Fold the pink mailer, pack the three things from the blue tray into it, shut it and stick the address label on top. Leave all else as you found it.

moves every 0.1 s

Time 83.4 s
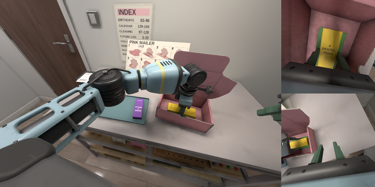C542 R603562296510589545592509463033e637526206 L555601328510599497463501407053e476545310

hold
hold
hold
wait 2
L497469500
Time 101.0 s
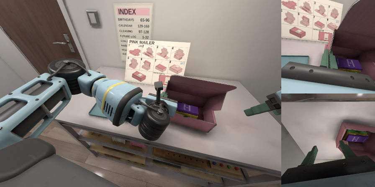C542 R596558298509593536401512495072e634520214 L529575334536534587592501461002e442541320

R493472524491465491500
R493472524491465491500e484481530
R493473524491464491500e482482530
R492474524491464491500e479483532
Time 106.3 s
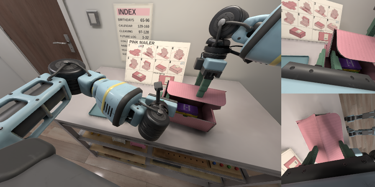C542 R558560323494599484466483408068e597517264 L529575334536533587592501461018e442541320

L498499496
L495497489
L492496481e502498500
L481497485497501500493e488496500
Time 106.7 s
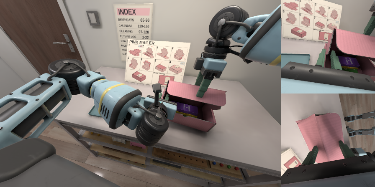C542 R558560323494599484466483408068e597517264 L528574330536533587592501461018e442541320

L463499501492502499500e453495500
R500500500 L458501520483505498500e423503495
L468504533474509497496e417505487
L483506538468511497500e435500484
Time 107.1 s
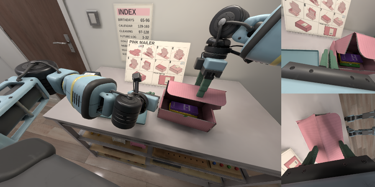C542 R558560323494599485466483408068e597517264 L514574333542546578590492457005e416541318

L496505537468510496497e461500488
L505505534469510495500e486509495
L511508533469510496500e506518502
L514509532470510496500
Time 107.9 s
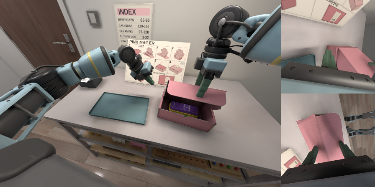C542 R558560323494599484465483408068e597517264 L520579361564577502572442463000e421548319

L511506512484505498500
L510504510486505498500
L510504510487504498500
L517506507488504499500
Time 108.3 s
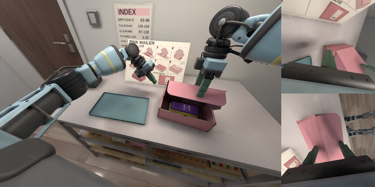C542 R558560323494599484465483408068e597517264 L524581366566572480567431472000e438550320

L537511496
L555517485
L558518478
L550514477e529504491
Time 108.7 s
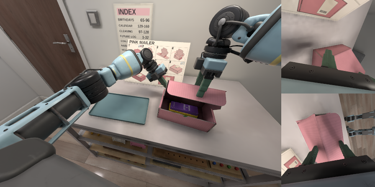C542 R558560323494599484466483408068e597517264 L544587361566571474566430474000e458551317

L535510479e515503495
L521506483
L509503491500500499500
hold
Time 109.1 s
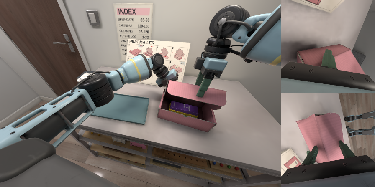C542 R558560323494599484465483408068e597517264 L554590354566571475566429474000e462552315

hold
L500500500
R499502499
R494506497503499499500
R490510495506499498500
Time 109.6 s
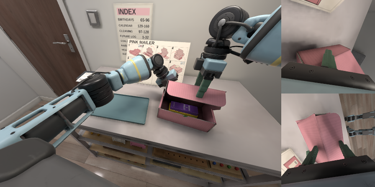C542 R557561322495599486466485407068e597517263 L554590354566571475566429474000e462553315

R492512493509500496500
R495514491511500495500
R497516491514500495500e517495486
R498516493517500494500
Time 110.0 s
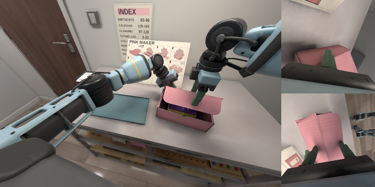C542 R554566319501600502466503406068e603516259 L554590354566571475566429474000e462553315

R500513498520500493500
R501510502522500492494
R502507505523500491500
R502505506522499492493
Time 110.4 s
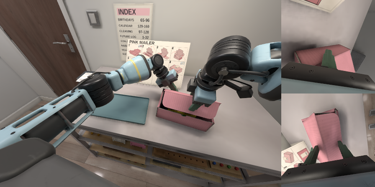C542 R554571319512593534468536412062e608514254 L554590354566571475566429474000e462553315

R502504506521499492500
R502503506519500493493
R501502504513500495500
R501501503507500498500
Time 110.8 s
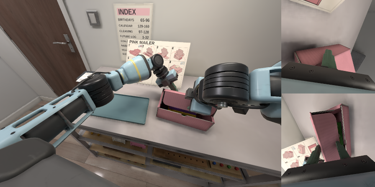C542 R555572320520580556473560425051e610514253 L554590354566571475566429474000e462553315

R501500502503500499497e498497500
hold
hold
R498505500504500498500
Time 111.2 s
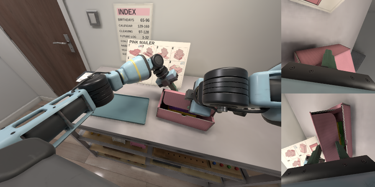C542 R555572321521578558473562426048e609513252 L554590354566571475566429474000e462553315

R495508499508500497497
R494511498508499497500
R496511498506499498500
R498510496500500500500
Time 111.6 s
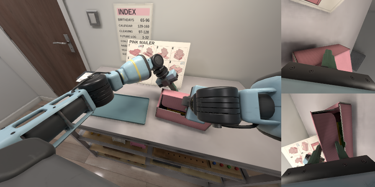C542 R553575320523571567476571433046e608515255 L554590354566571475566429474000e462553315

R498509495494500502500
R498507496487500504500
R499506495482500506500
R498506493474500509500
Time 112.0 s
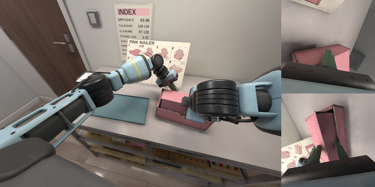C542 R552578317519582554473557423045e609516255 L554590354566571475566429474000e462553315

R497506491468500512511
R496506490470500511500
R496508491476500509519e494507508
R497509493482500507500e494508508
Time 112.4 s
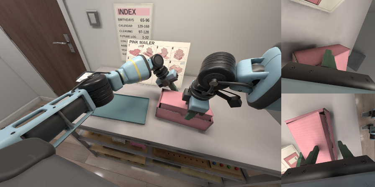C542 R551581314506598517467517407064e607518257 L554590354566571475566429474000e462553315

R499510496486500505500
R500512497490500503500
R500513499494500502500
R500512499497500501500
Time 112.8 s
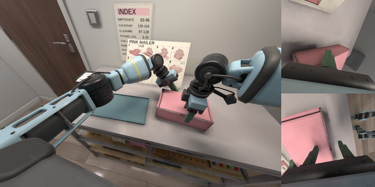C542 R550585312500600501467501406064e606522259 L554590354566571475566429474000e462552315

R500509500499500500503
hold
hold
hold
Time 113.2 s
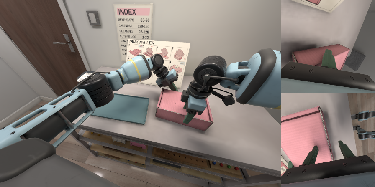C542 R550586313500600502467502406067e606523260 L554590354566571475566429474000e462553316

hold
hold
R500494500 L497495508
R501483501498499500493 L491488515501500501530
R506480505499490501500 L476480512508503504500
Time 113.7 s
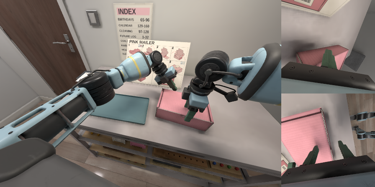C542 R550583313500600500467501406065e606522259 L553587357566571475566430474000e463550315

R511484509499480500500 L462476505515507508500
R514487512499473500493 L451472503519508511500
R517486514500469500500 L445469502522510513500e448471508
R520486515500466500493 L440466502524511514500e447466504
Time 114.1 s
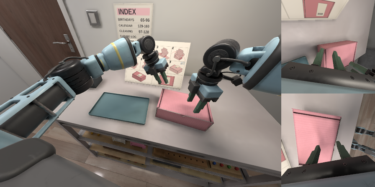C542 R557576318500600500510500400047e606522259 L530574359550586492570455445030e444542320

R519485516500465500500 L438466501524511515500e449468499
R519486516499464500494 L436470502524511515500e448474494
R519485516500464500500 L433475503524511514500e445480490
R519486516500465500500 L431483502522511514500e443487486
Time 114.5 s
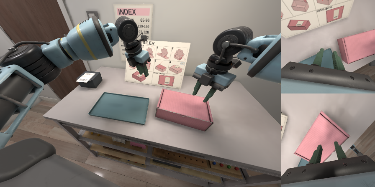C542 R566569325500600500558500419040e606522259 L502563359532593519566493425030e421530318

R519486515500465500500 L430489502521511513500e443491482
R519484516500464500500 L430492502521510513500
R519485516500464500500 L429495502521510513500
R516488513500470500500 L429497502521510513500
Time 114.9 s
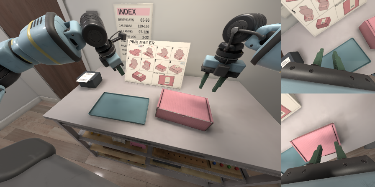C542 R574563332499600500591501458040e603521261 L472559360520587545551530420030e396529308

R509494507500483500500 L429499502521510512500
R502498502 L430503501522510513500
L431511502523511514500
R500500500 L433519502525511514500
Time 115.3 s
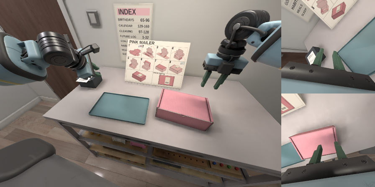C542 R575562333500600500594500467040e602521262 L442562361513570570530565430030e372536289

L434525502526511514500
L437527501525511514500
Re500499500 L441526501524511514500e475510434
L448523501522510513500e483507445
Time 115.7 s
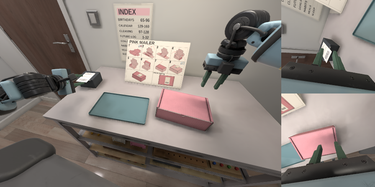C542 R575562333500600500594500466040e602521262 L416573362514543589505590456030e356543260

Re500500500 L459518501517508510500e491507461
L472514500512506507500
L487506500
L496503500502501501500
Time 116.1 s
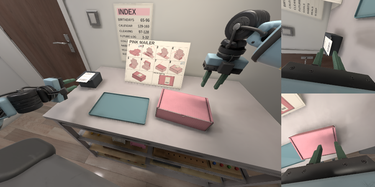C542 R575562333500600500594500466040e602521262 L406578362518531593494595469030e354545248

hold
hold
hold
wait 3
L498507510505500499500
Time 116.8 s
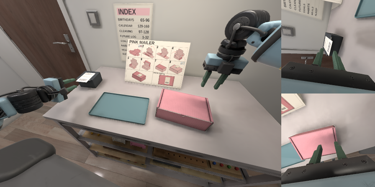C542 R575562333500600500594500466040e602521262 L406578362518530594494595471030e354545248

L495515520509499498500
L495518524511499498500
L498514526510500499500
R500499500 L501509527507501499500
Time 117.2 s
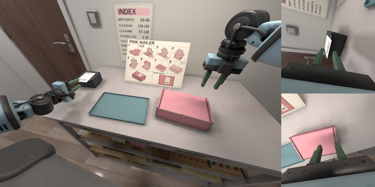C542 R575562333500600500594500466040e602521262 L404584371517517597497599483030e356549257

L502504523
L502502517
L501501508500499500500
hold
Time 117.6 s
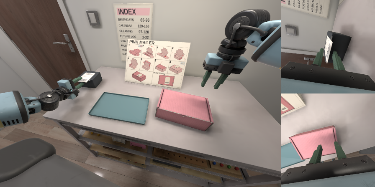C542 R575562333500600500594500466040e602521262 L405586379517514598497599486030e358547265

hold
L500500500500500500495
hold
L501500500500500500495
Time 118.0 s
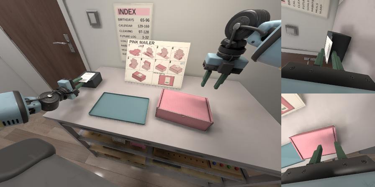C542 R575562333500600500594500466040e602521262 L405586379517514598497599486020e358547266

hold
L500500500500500500495
hold
L500500500500500500495
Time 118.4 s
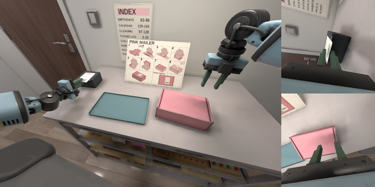C542 R575562333500600500594500466040e602521262 L405586379517514598497599486010e358547266

hold
L500500500500500500497
hold
L500500500500500500497
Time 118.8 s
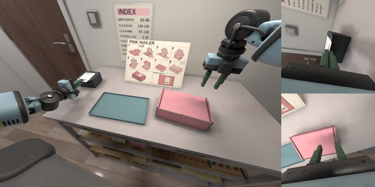C542 R575562333500600500594500466040e602521262 L405586379517514598498599486001e358547266

hold
L500501500
hold
hold
hold
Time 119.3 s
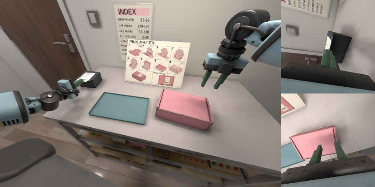C542 R575562333500600500594500466040e602521262 L405585379517514598498599487000e358547266

L500498497
L499494493
L498488487
L497483483
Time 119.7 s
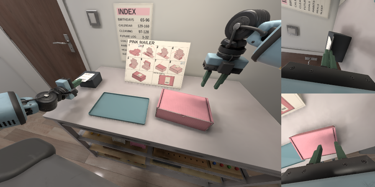C542 R575562333500600500594500466040e602521262 L404583376517514598497599486000e357548262

L497479480
L500475478
L514472476
L533472476
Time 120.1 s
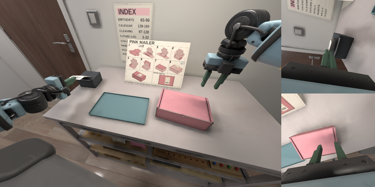C542 R575562333500600500594500466040e602521262 L406573367517514598497599486000e355549251

L552482483
L564492490500500499500
L568498493
L568499492
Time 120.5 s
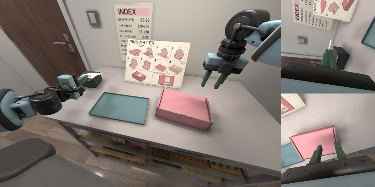C542 R575562333500600500594500466040e602521262 L431568361517514597498599486000e358545266

L569498492501500500500
L568498493e545490569
L568499493e556490567
L568499493e562491561
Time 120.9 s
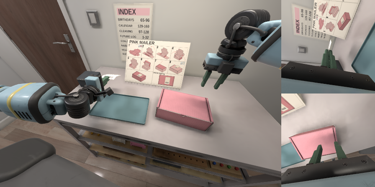C542 R575562333500600500594500466040e602521262 L460568358517514597498599486000e377541295

L569498492e569494554
L568499490e571499544
L568499486501503500500e569500534
L567499482501506500500e565502524
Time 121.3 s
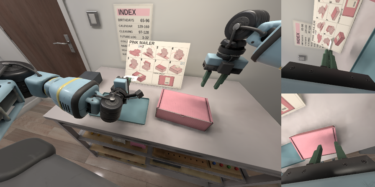C542 R575562333500600500594500466040e602521262 L490568353519514597497599486000e406540314

L565500479500508500500e558502517
L565499476500510500500e556502511
L564501474500511500500e553502507
L563500472500510500500e554503503
